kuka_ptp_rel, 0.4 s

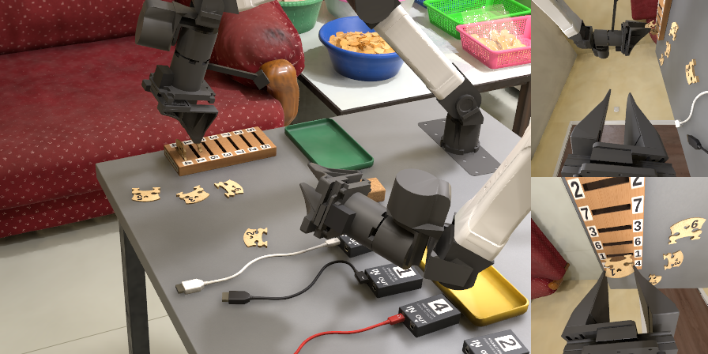R joints -9 43 58 63 93 -17, 532 -395 64, 27 -9 -96, -11 99 -12, 44. L joints 32 34 121 -73 62 73, 452 -79 142, 50 -86 12, 37 8 -93, 28. Camera 890 871 797, -31 -79 -53, -94 35 2

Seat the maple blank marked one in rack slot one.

R: PTP_REL {A1 0.01, A2 0.52, A3 -0.01, A4 -0.86, A5 0.37, A6 0.62}
R: GRIP(39.4)
